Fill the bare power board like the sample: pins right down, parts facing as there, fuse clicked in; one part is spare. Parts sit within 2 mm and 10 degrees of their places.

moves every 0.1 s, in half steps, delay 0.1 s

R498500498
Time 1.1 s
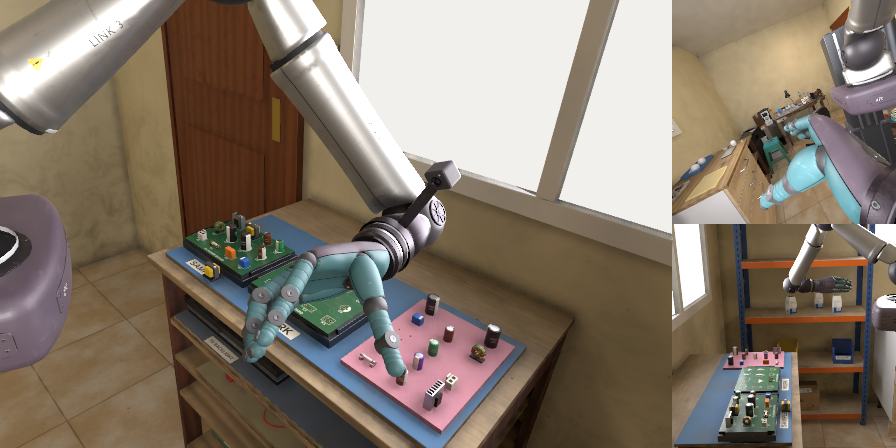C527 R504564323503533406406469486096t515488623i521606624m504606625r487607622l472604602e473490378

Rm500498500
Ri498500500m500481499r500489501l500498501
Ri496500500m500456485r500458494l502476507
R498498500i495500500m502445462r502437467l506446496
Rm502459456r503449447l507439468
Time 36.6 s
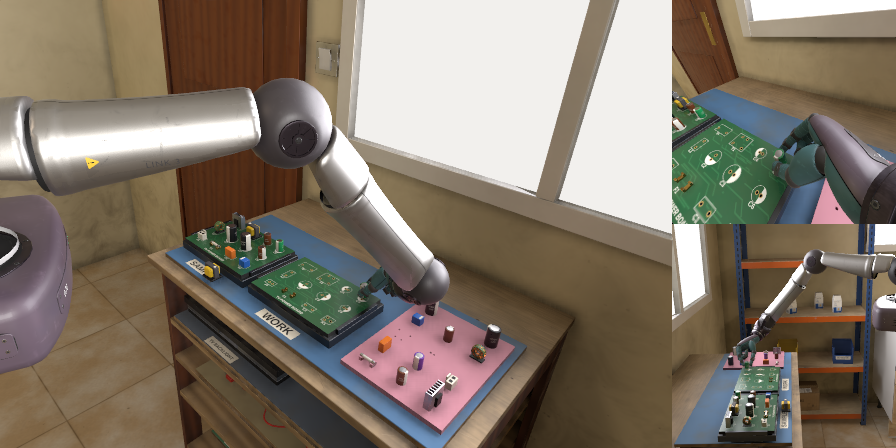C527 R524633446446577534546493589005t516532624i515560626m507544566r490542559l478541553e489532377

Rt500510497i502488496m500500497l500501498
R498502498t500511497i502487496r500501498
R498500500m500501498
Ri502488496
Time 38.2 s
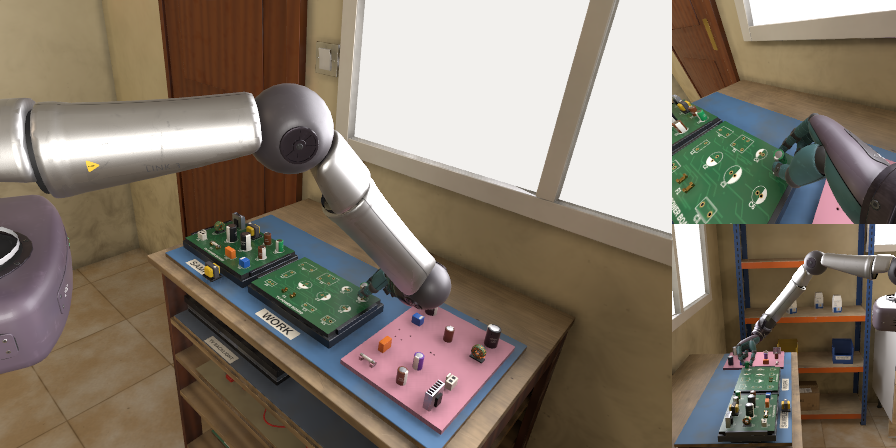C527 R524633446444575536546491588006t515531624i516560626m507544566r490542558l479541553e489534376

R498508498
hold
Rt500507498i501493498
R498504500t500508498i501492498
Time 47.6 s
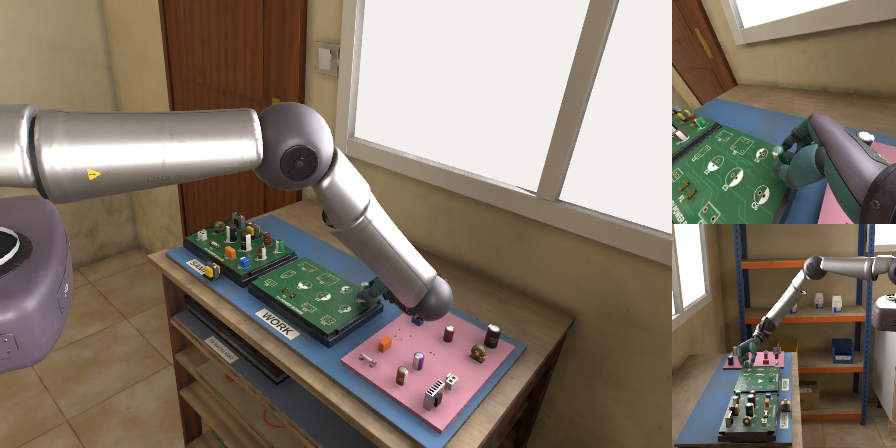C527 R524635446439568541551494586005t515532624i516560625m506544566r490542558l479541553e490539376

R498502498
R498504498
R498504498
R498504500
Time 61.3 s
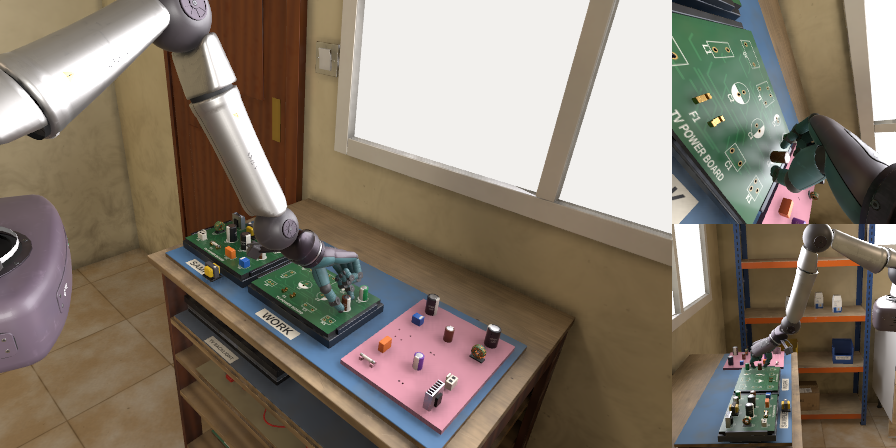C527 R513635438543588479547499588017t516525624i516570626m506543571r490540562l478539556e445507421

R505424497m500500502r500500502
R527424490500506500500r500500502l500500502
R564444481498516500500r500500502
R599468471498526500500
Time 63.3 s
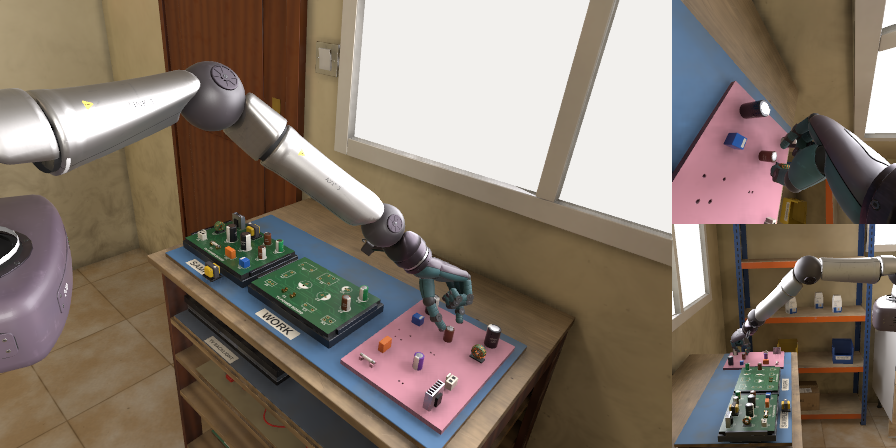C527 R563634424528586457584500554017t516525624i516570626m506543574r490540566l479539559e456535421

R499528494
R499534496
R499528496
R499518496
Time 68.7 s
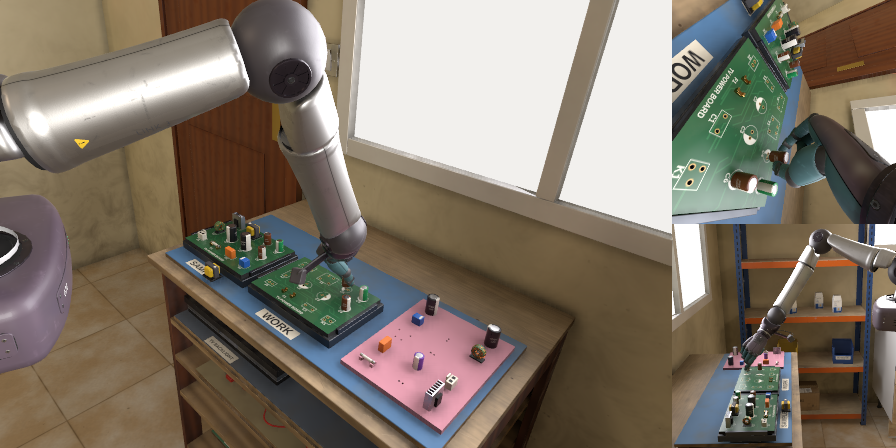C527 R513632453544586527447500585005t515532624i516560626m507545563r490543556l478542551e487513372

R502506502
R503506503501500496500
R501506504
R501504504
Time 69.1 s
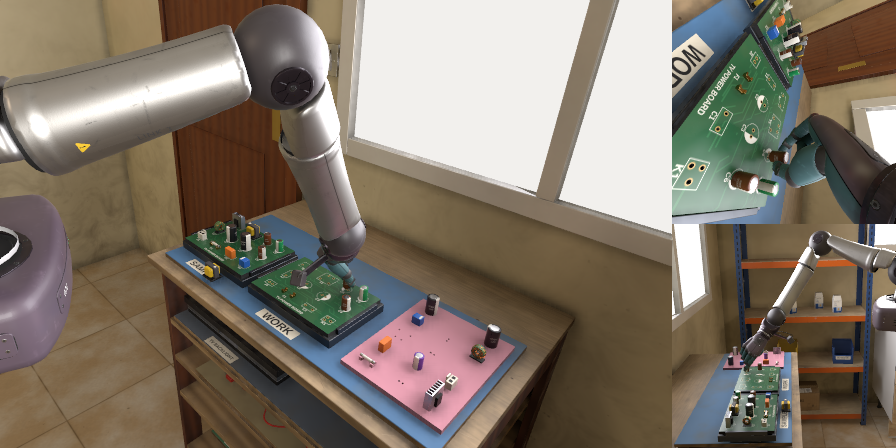C527 R514633453545585528447501585005t515532624i516560626m507545563r490543556l478542551e487515371

R500504502
R498504500
hold
hold
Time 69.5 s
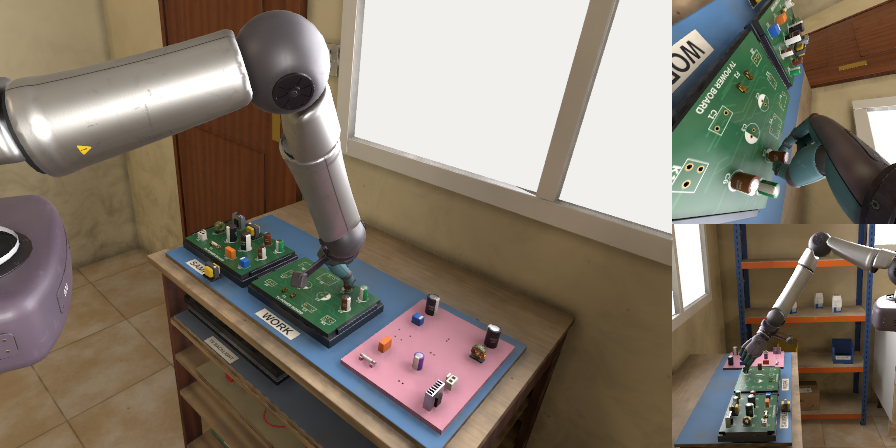C527 R514634454545585528447501585005t515532624i516560626m507545563r490543556l478542551e488516371

hold
R498502498
R498504498
R498506498
R497506495
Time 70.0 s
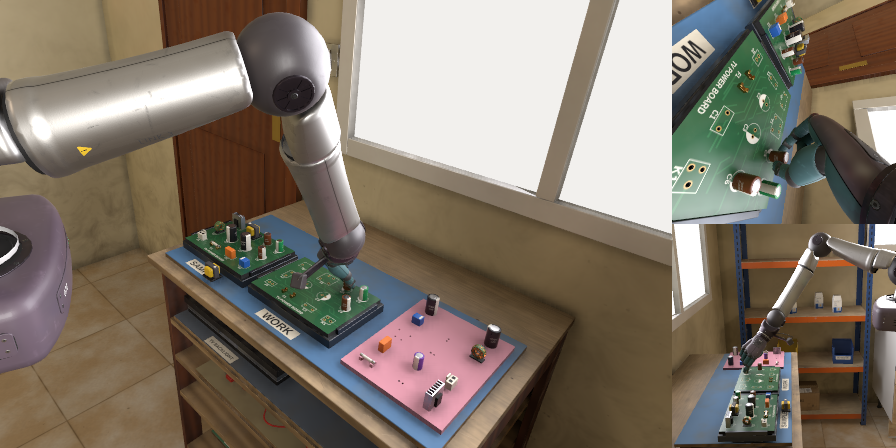C527 R514634454545585528447501585005t515532624i516560626m507545563r490543556l478542551e488516371

Re503508495
R498502498
R498502498
hold
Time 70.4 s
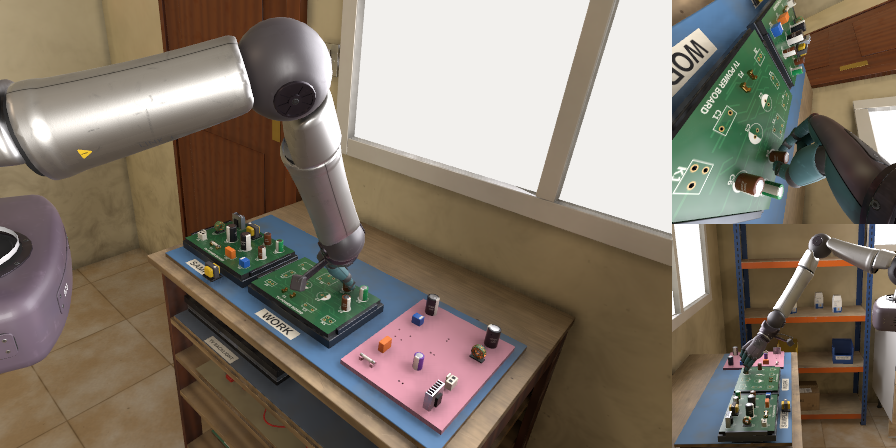C527 R514635454545585528447501585005t515533624i516560626m507545563r490543556l478542551e488517371

hold
Rt501506498i501494498
Rt501500500i500499500
Rt500498500i500502500
R498500498t500496500i499504500
Rt500491500i499510499m500500502r500499502l500499501
Rt501493500m500497504r500496504l501497503
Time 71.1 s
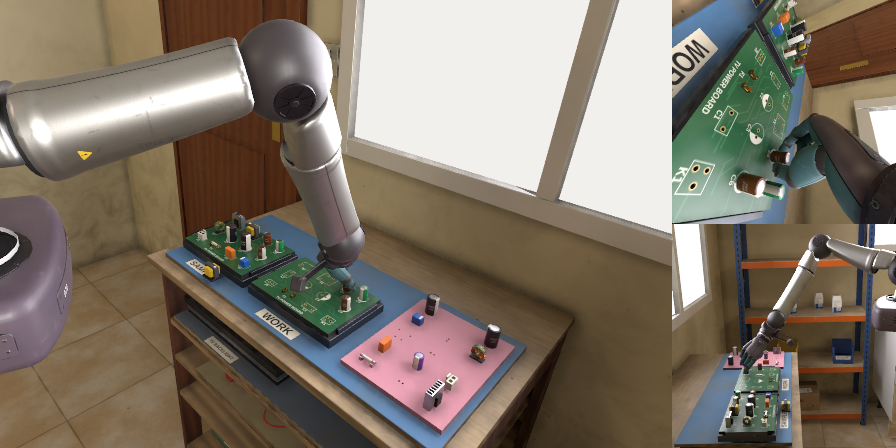C527 R514636454545585528447501585010t514529624i515563626m507545563r490543556l478542551e488517371

Ri500505500m500500505r500499505l500498505
Rt500499500m500500506r500499503
R498488498m500500506r500501505l500500502
R498470498m500500506l501500502
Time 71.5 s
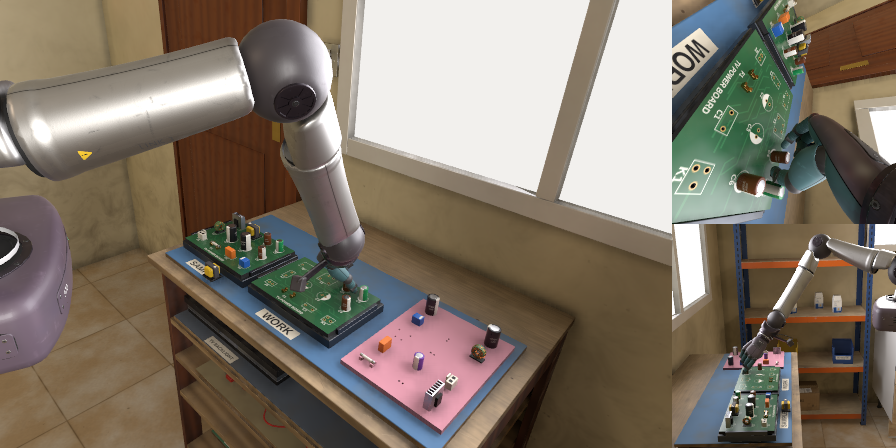C527 R514635454545585528447501585019t515523624i515570625m507544569r490541561l478539556e488517371

R500444498m500499503
R501424496m500500502r500500502
R524422485500496500500l500500502
R558442468500490502500r500499501e478456518
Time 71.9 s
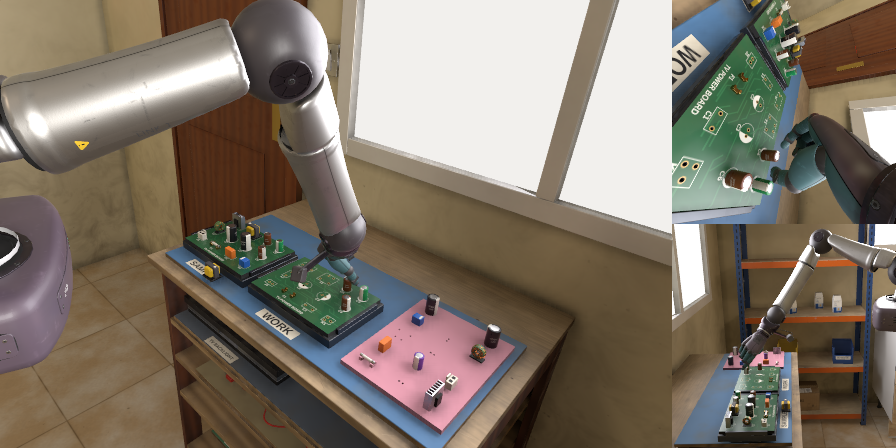C527 R515627453546585528447501585018t515523624i515570625m507543573r490541565l479539557e485508372

R594468447499484504500r500499501l500500502
R614486437499478504500
R622496431497476503500
R622502429497476503500
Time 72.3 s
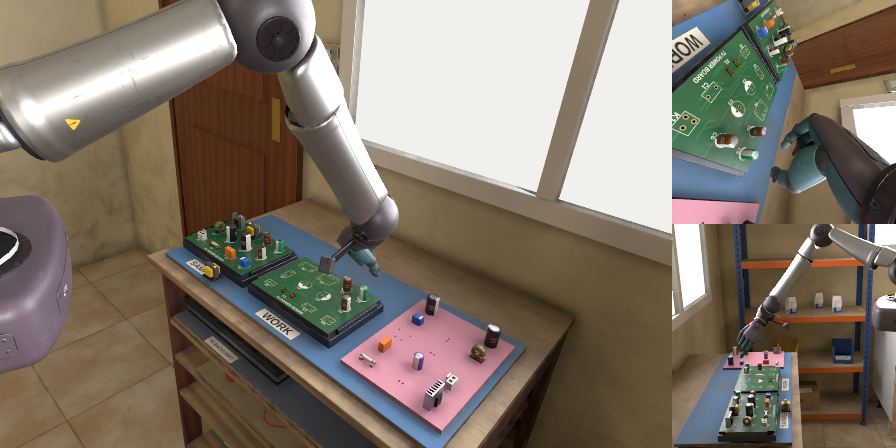C527 R528621446542585532440500580018t515523624i515570625m507543574r490540566l479539559e484508374

R615518433497476503500
R599544442497476503500
R573568457497480503500
R541582474
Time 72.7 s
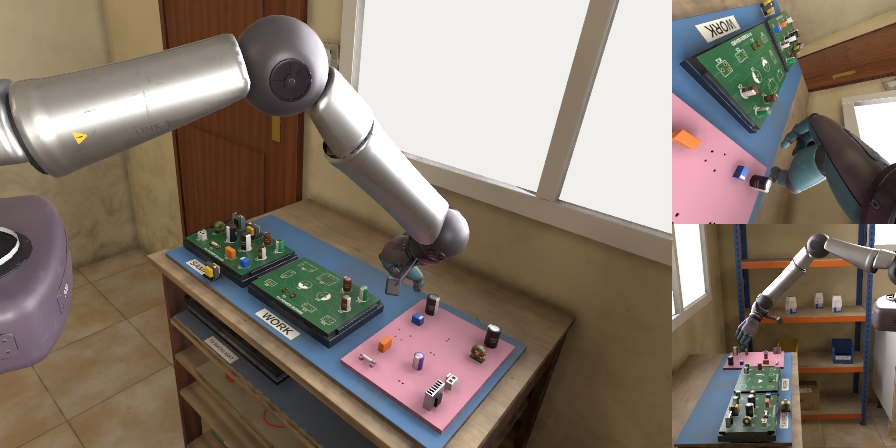C527 R546625436535587536429499571018t515523624i515570625m507543574r490540566l479539559e489525374

R517572487498494500500
hold
R500520498
hold
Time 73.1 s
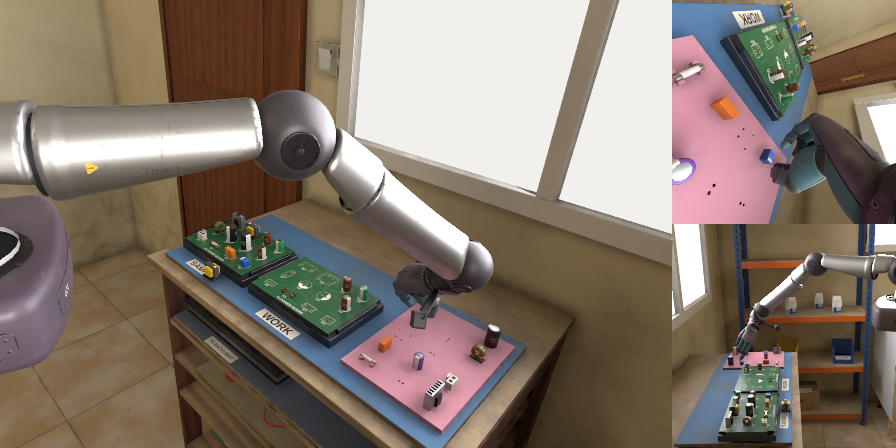C527 R550636434533587536426500568018t515523624i515570625m507543574r490540566l479539559e490536375

hold
hold
R500508500500498498500
R500518500
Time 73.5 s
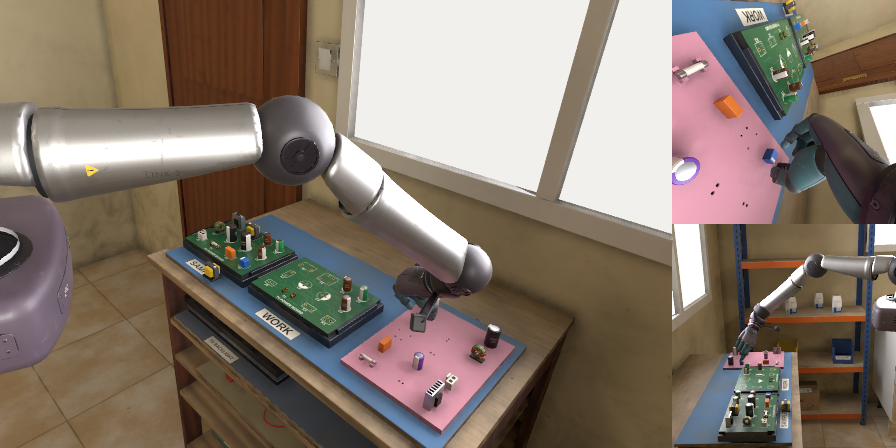C527 R550637434533587536427500568018t515523624i515570625m507543574r490540566l479539559e490536375

R498524502502496498500
R498520500
R498512500
R498504498500500500500
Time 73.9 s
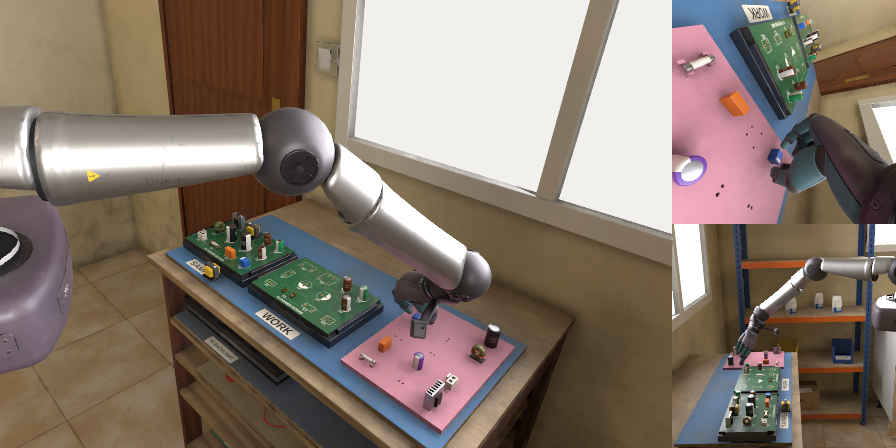C527 R550640435533587537425500567018t515523624i515570625m507543574r490540566l479539559e490541375

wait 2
R498498500
hold
Rt500504500i500495500
hold
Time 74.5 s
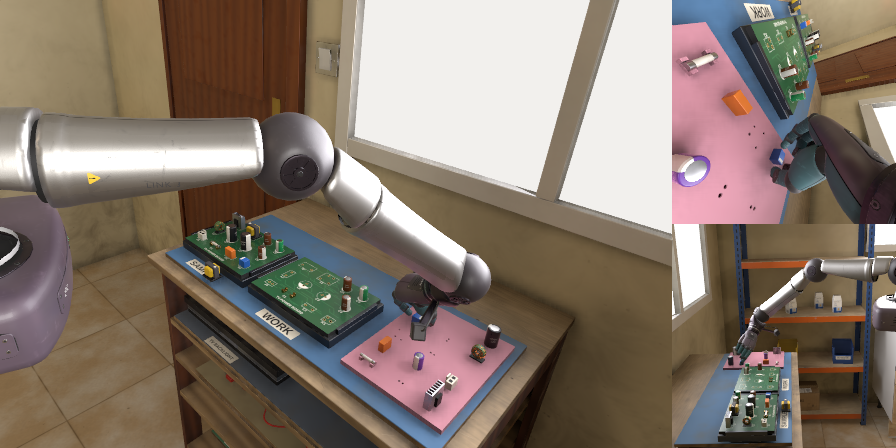C527 R550640435533587537425500567018t515523624i515570626m507543574r490540566l479539559e490541375

Rt500504500i500494500
Rt500504500i500494500
Ri500494500
Rt500504500i501494500
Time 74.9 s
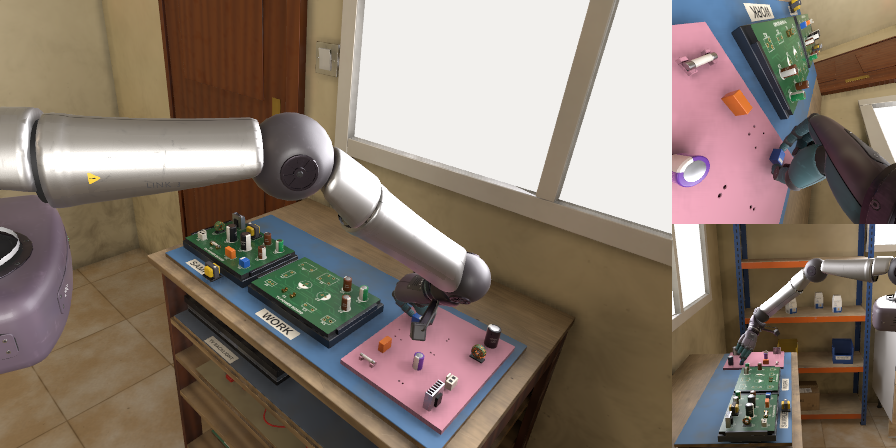C527 R550641435533587537425500567009t515529624i515563626m507543574r490540566l479539559e490541375

Rt500499500i500498499
Rt501507498i502491497m500500499r500500499l500500499
Rt502515495i503484494m500500497r500500497l500500497
Rt502520494i503481493l501500497
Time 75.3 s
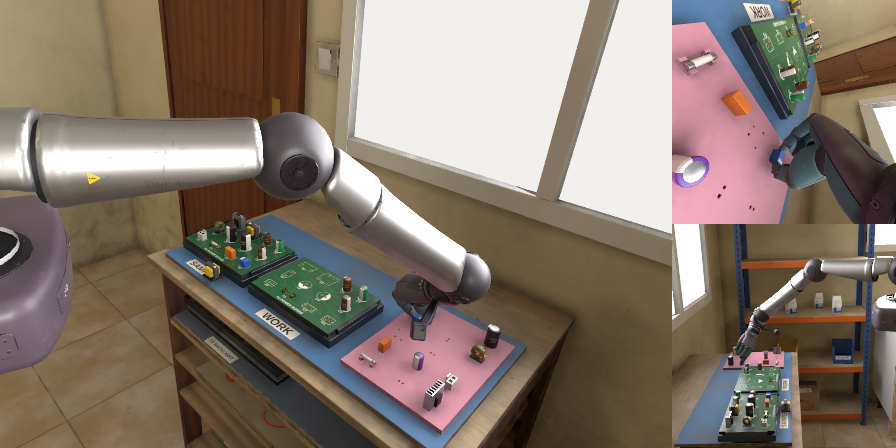C527 R550640435533587537425500567007t515529624i516560625m507543573r490540566l479539559e490541375

R498492498500502500500m500500497r500500497e504498493
R498480498500504500500i503481493m500500497r500500497l501501498
R498470500500514500500m500500497l501501498
R496466501500528500500m500500497r500500497l500500498
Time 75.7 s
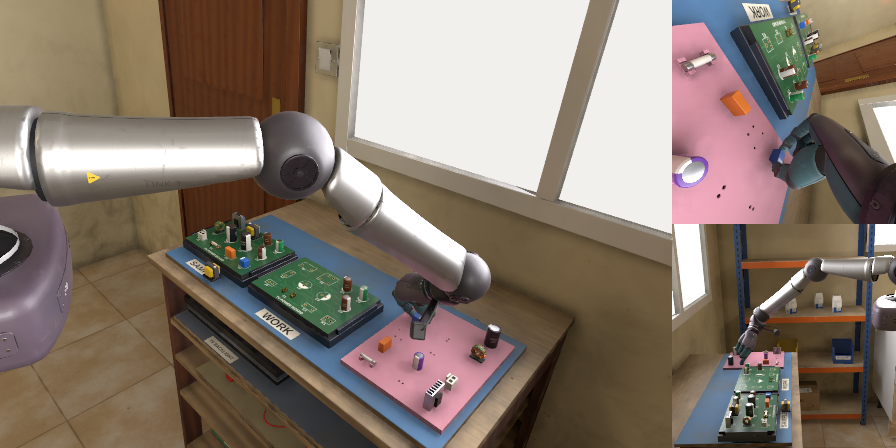C527 R550639435533587537426500568006t515531624i516560625m507543569r490540562l479540556e490538374

R491468502500540500500m500500497r500500497l500500498
R485470501500548500500
R482472500500550500500t502519494m500500497r500501497l500501498
R480476498500552500500
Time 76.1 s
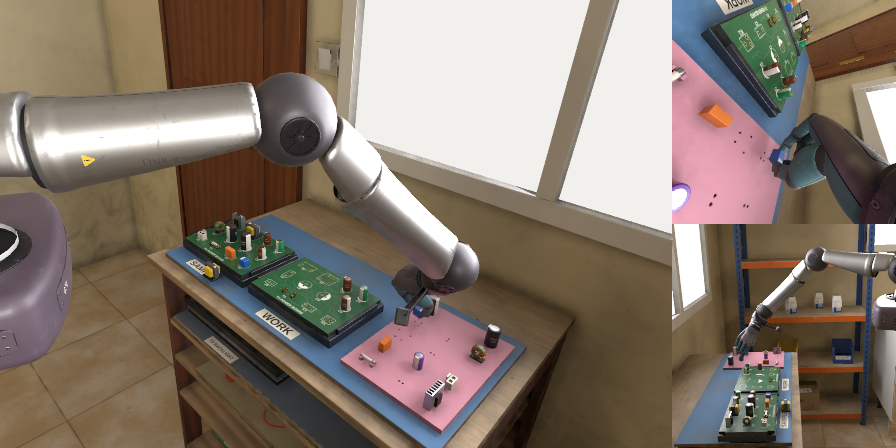C527 R550634435540587529442500582006t515530624i516560625m507544566r491540559l479540553e490525373

R476478499500552500500
R474484498500552500500m500501498r499501499l500501499
R470486497500550500500e501466449
R470492497500550498500e511494421
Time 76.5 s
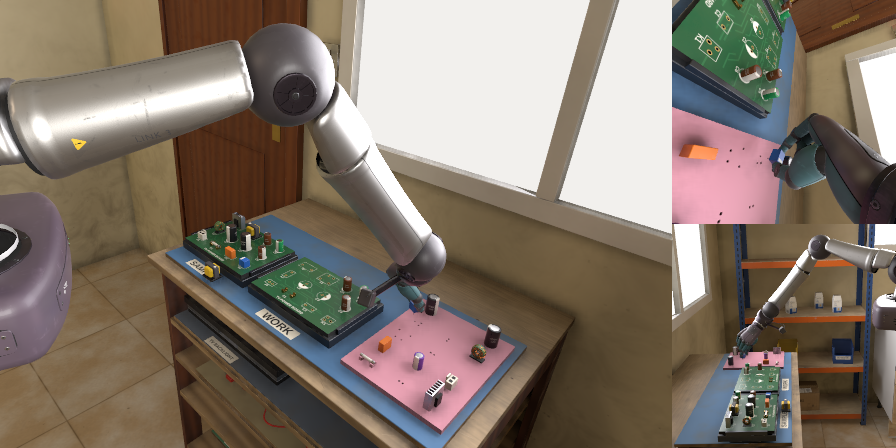C527 R546631435547587516468500595006t515531624i516560625m507544563r490541557l479541552e489516368

R464502498498544502500r500502499e524538374
R468502497497536503500e529592341
R478496497500528502500e522616343
R491486496500526498500e511614377
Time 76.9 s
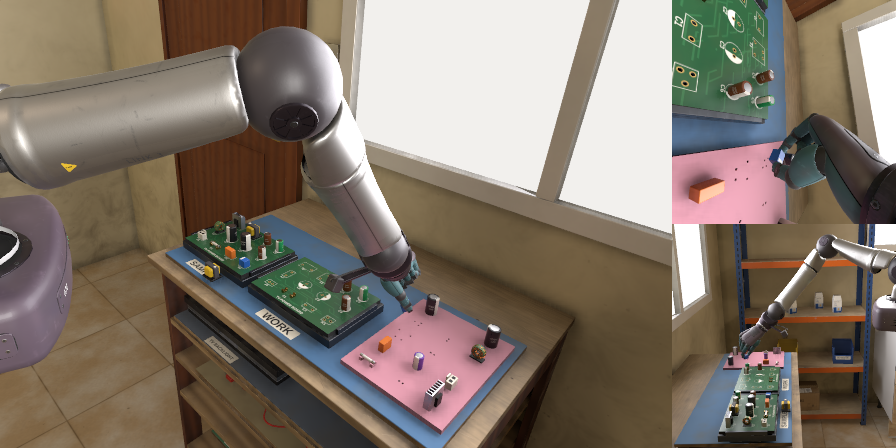C527 R541632434548587504491501600007t515531624i516560625m507545563r490543556l478541551e493526346

R494484499503526497500
R487490501500532498500
R479496502500540498500
R475496501500548498500
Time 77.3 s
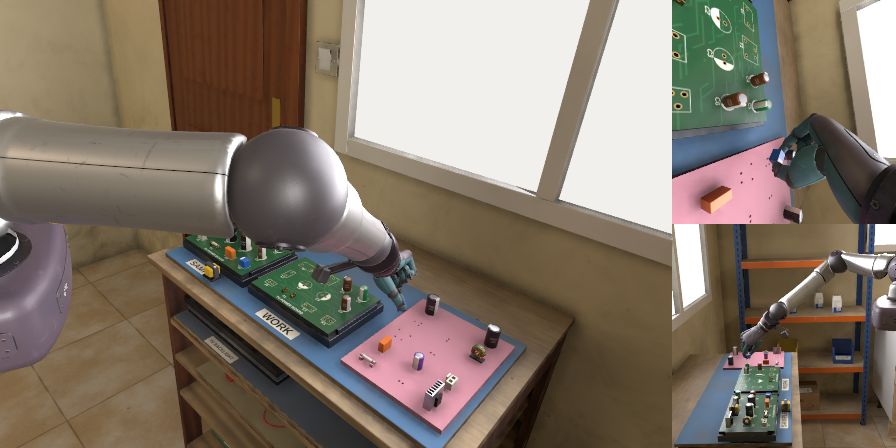C527 R540631434549587497506500600007t515531624i516560625m507545563r490543556l478541551e493541334

R474496498502552498500
R474496498502552498500
R474496498500552498500
R473498500500552498500
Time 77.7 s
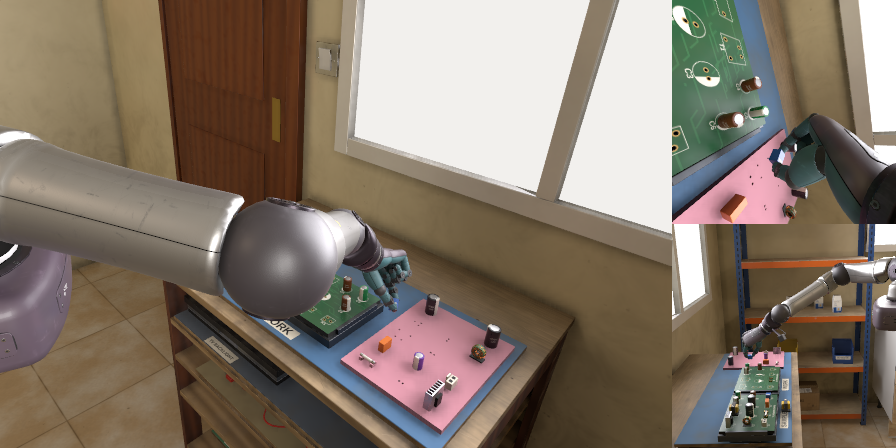C527 R536630433547587484533500594007t515531624i516560625m507545563r490543556l478541551e491552333

R471498502498552500500
R471498500498552500500
R471498500498552500500e504514556
R472498498500552500500e508488565
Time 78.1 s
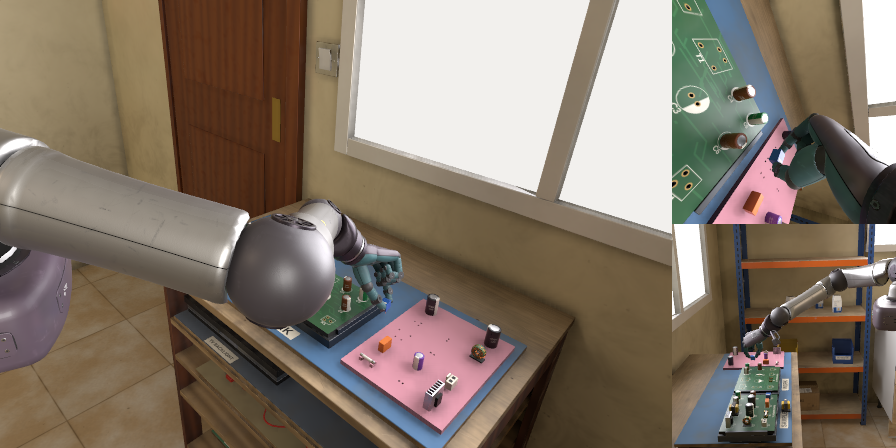C527 R531630433540587471559500581007t515531624i516560625m507545563r490543556l478541551e492556340

R472500498500552500500e510466576
R474498498500552500500
R474496498500552500500
R474498496498552500500
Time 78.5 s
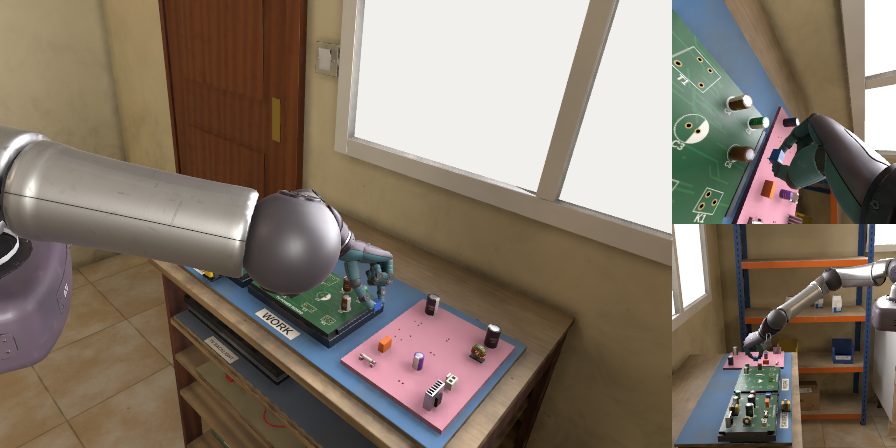C527 R527630432530587461579500561007t515531624i516560625m507545563r490543556l478541551e493552351

R474498496498552500500
R472500496498552500500
R474498496500550500500e493500560
R474498496500550500500e491500557
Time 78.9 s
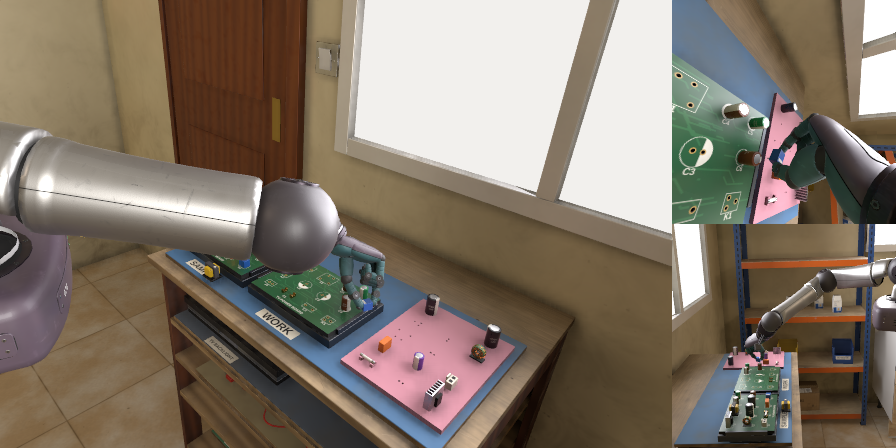C527 R522630431518587454593500536007t515531624i516560625m507545563r490543556l478541551e492554360

R474498496500552500500e490502555
R475498494500552500500e489498557
R475500494500552500500e489492559
R475498494498552500500e489478561
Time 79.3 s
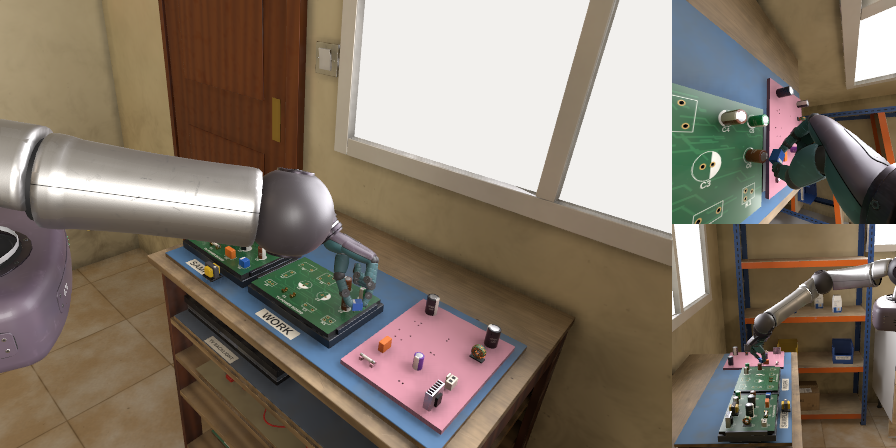C527 R518630431504587451600500508007t515531624i516560625m507545563r490543556l478541551e490554369

R475498494498552500500e487474559
R475496494500552500500e487468559
R475496494500552500500e486466556
R475496492500550500500e486466554
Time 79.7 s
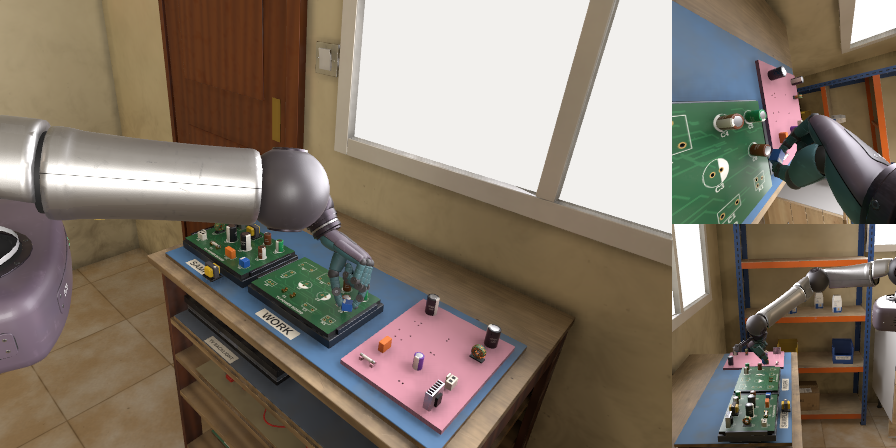C527 R513631430490587451598500480007t515531624i516560625m507545563r490543556l478541551e488549378

R475498492500550500500e484468552
R475498492500552500500e483474548
R475498492500552500500e483476541
R479506493500548500500e483486541
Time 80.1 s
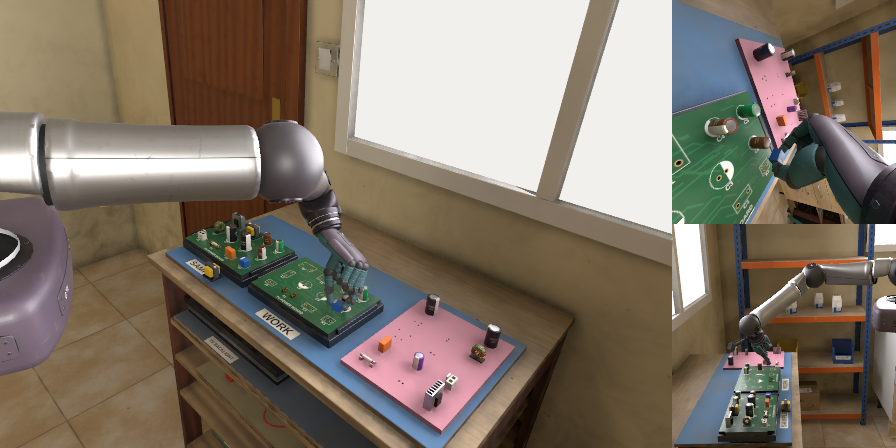C527 R509630430477587456588500453007t515531624i516560625m507545563r490543556l478541551e486544385

R485514495500542500500e482492535
R491514494500530500500e488502526
Re493502513
hold
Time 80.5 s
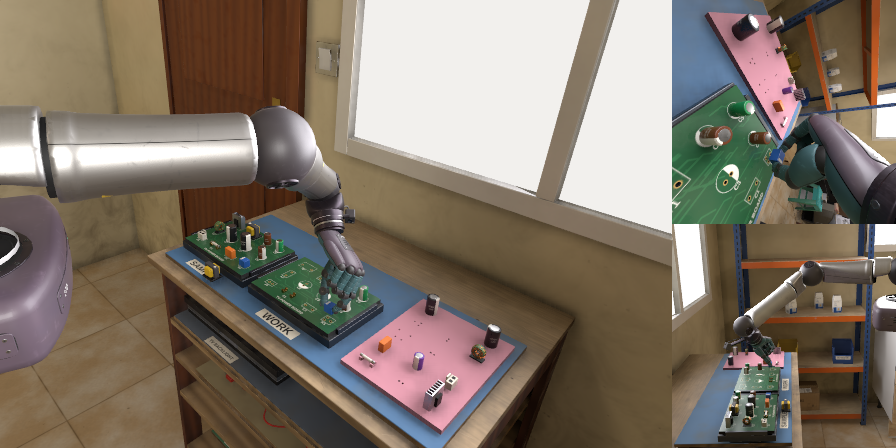C527 R506632429468587462576500435007t515531624i516560625m507545563r490543556l478541551e484543389

R498498498500502500500
hold
hold
R499500494500502502500
R500504490e497492503
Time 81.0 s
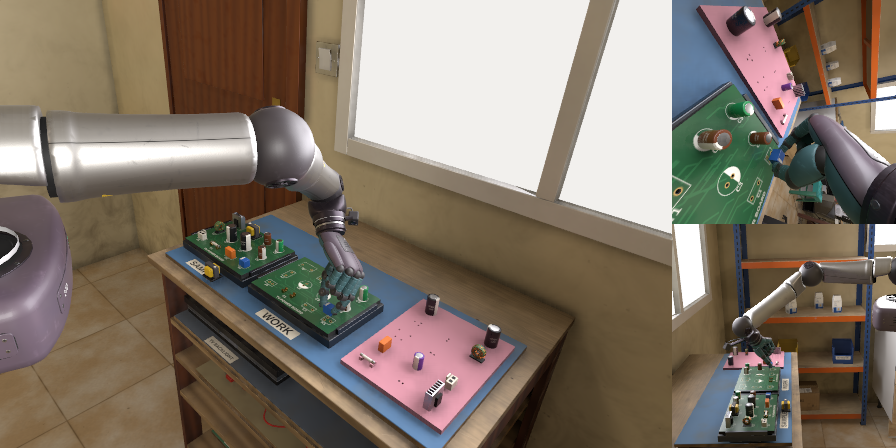C527 R506633429467587463575500433007t515531624i516560625m507545563r490543556l478541551e484543390

R499506487e497488503
R498506489e497488503
R496504489e500494500
R498504489e500496500
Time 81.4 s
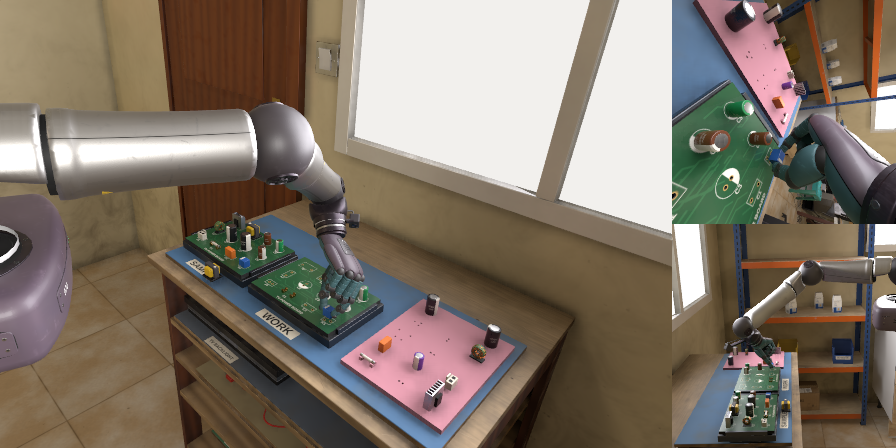C527 R506634428466586463574500433007t515531624i516560625m507545563r490543556l478541551e484542390

R499504494
hold
R498504498
hold
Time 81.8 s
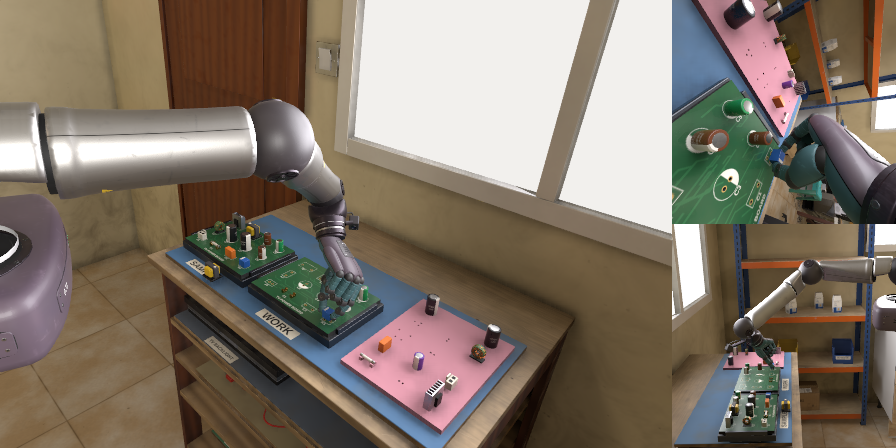C527 R506634427466586463574500433006t515531624i516560625m507545563r490543556l478541551e484541390

hold
hold
R498504498
R500508500
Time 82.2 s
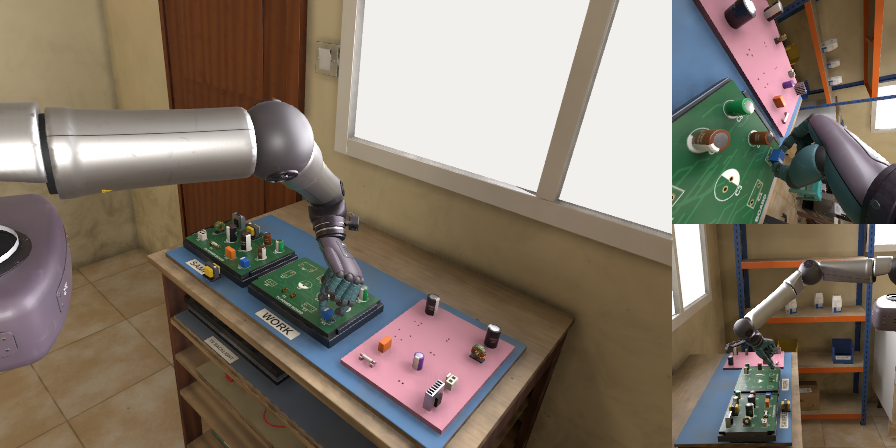C527 R506635427466586463574500433006t515531624i516560625m507545563r490543556l478541551e484541390

R500514500
R502520500
R500520500
hold
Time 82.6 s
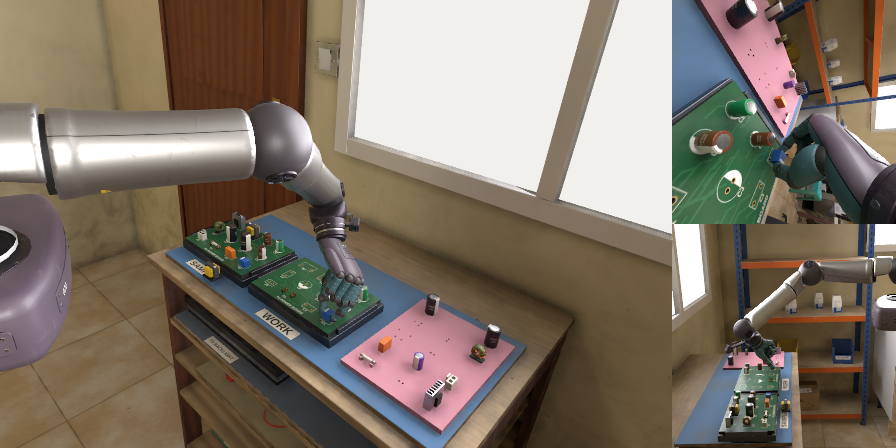C527 R506636428466586463574500433006t512531624i516560625m507545563r490543556l478541551e483543391

Rt507519494
R498508498
R497502497
R497496495
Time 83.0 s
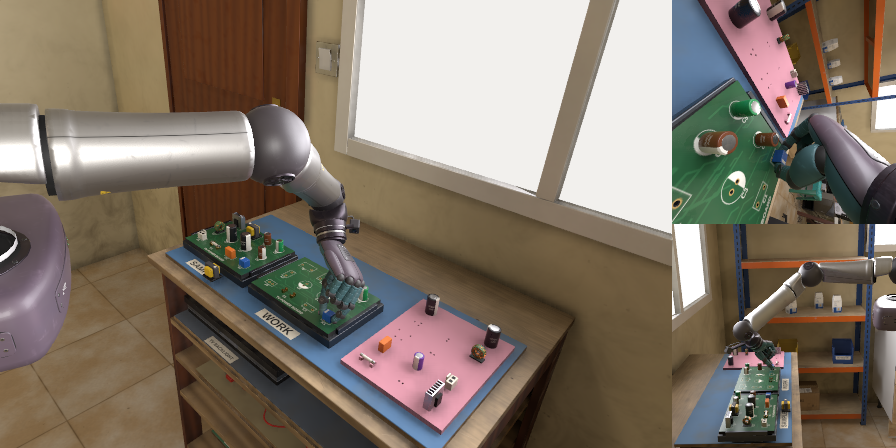C527 R506637428466586462574500433006t512531624i516560625m507545563r490543556l478541551e483543392

hold
hold
R497498497
hold
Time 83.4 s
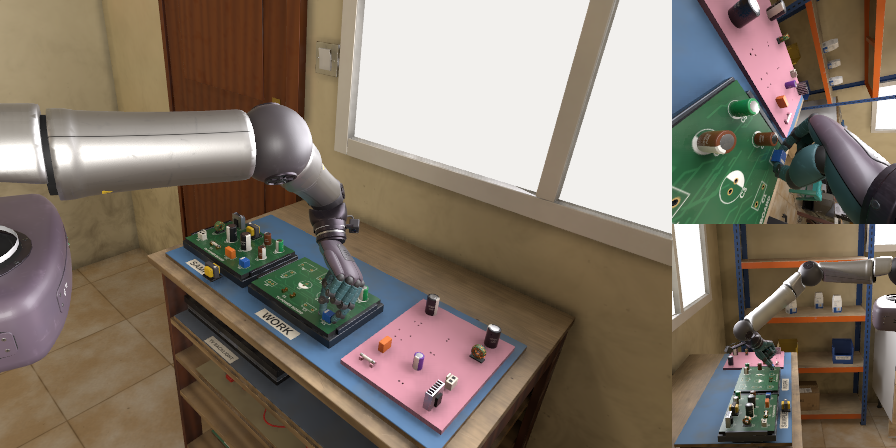C527 R506636428466586463574500433006t514531624i516560625m507545563r490543556l478541551e483542391

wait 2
Rt503510497i502490497
R498498498t499500500i500499500
Rt500498500i500502500
Rt500496500i499504500
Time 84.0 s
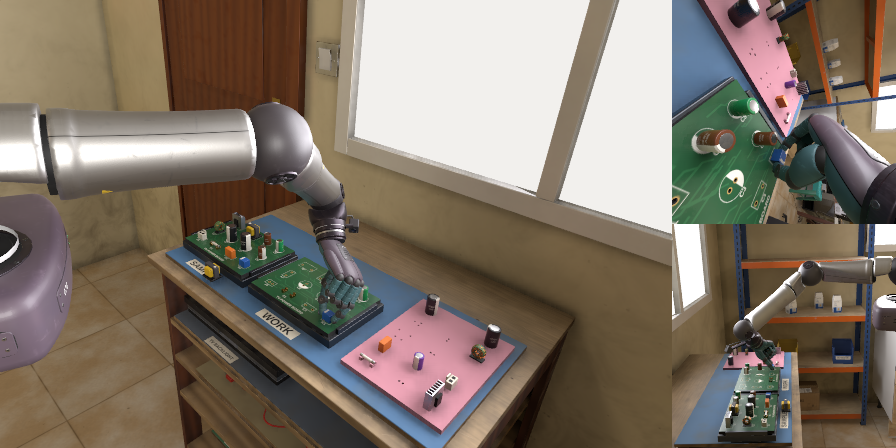C527 R506636428466586463574500433009t514529624i516562626m507545563r490543556l478541551e483542391

Rt500490500i499512499m500500502r500499502l500499502
Rt501485500i500519499m500497504r500500504l500499504
Rt501489500i500513499m499499507r500499504l500499503
Ri500506500m499500506r500497504l501499505
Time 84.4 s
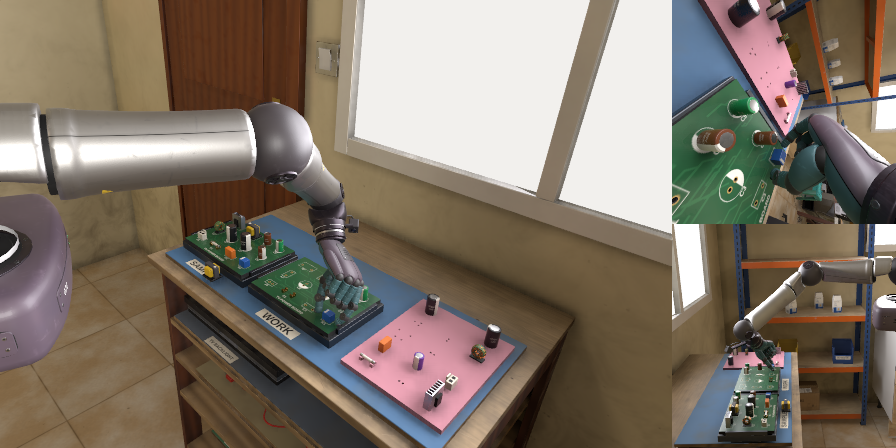C527 R506636428466586463574500433029t515516624i515578625m507542567r490543559l478540554e483542391

Rt500499500m500501506r500497504
Rm500500505r500499504l501499504
Rm500500503r500501503l500500502
Rr500500502
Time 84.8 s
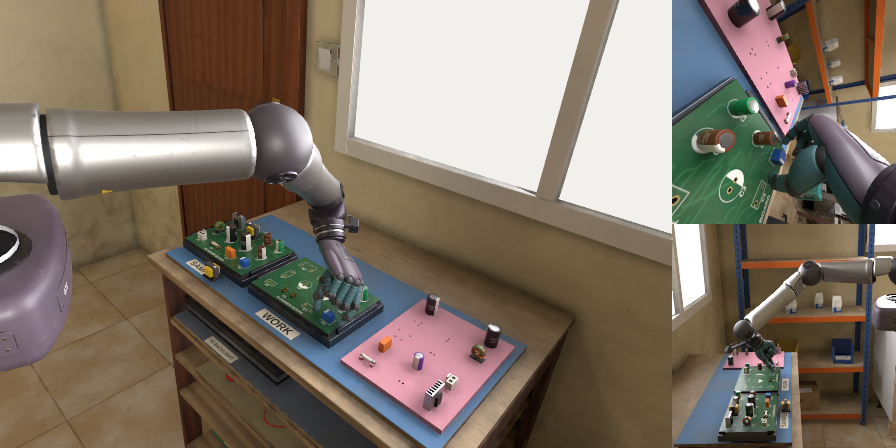C527 R506636428466586463574500433031t515515624i515579625m506543574r490540564l479539559e483542391

Rr500500502l500500501
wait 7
R498488498
R498472498
R496450499
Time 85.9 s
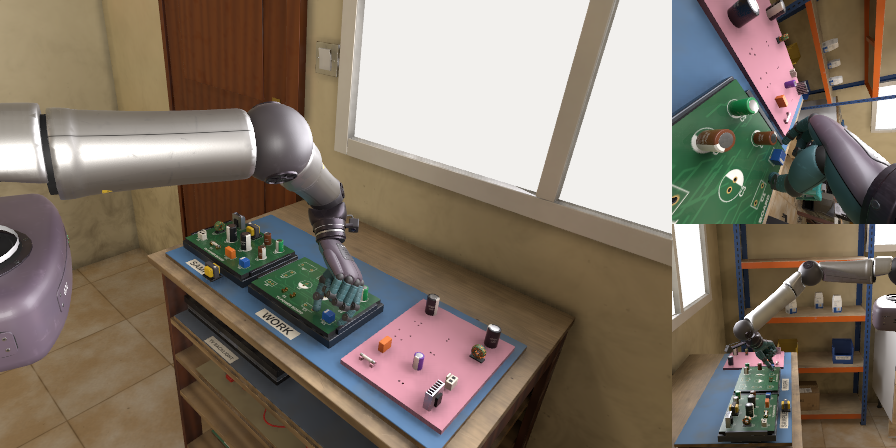C527 R506635428466586463574500433031t515515624i515579625m506543574r490540566l479539560e483541391

R491430502
R470434516e491444512
R436452537e473444539
R406476555
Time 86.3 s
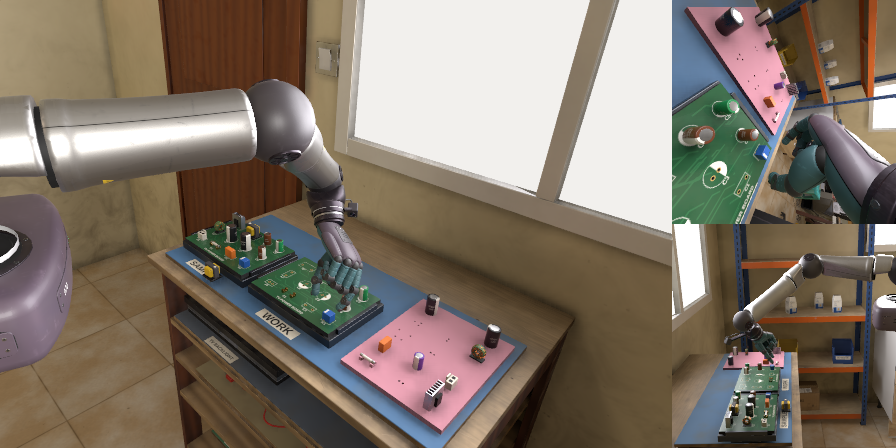C527 R502625430466586463574500433031t515515624i515579625m506543574r490540566l479539560e483533392

R387492567e450474571
R380498570500498500500e445484574
R380498570502498498500e445494574
R378498569e446504566
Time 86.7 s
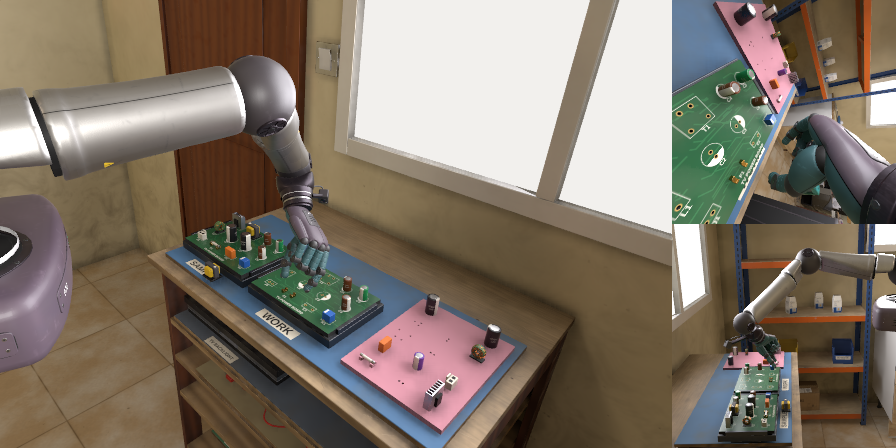C527 R484624441467587463575500433031t515515624i515579625m506543574r490540566l479539560e474529403

R378498569e437504570
R378498569e428504574
R380498570502500498500e427508570
R380498570502498498500
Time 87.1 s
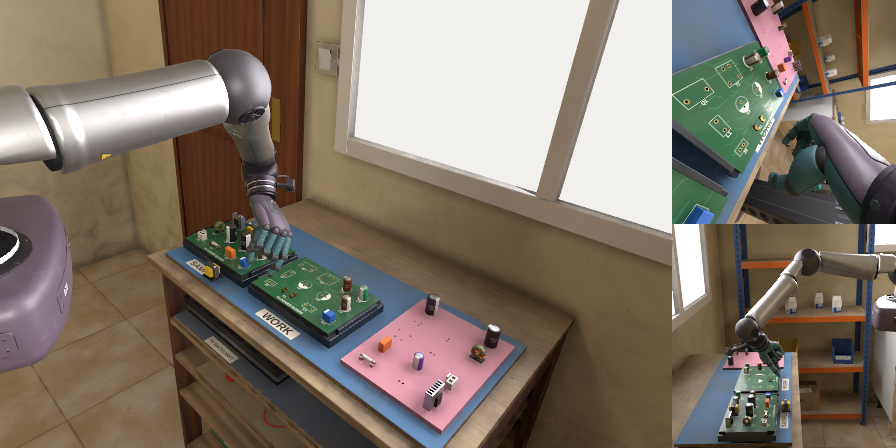C527 R465624453468587463575500434031t515515624i515579625m506543574r490540566l479539560e464530414

R380498570
R383504568
R390514564
R414534548
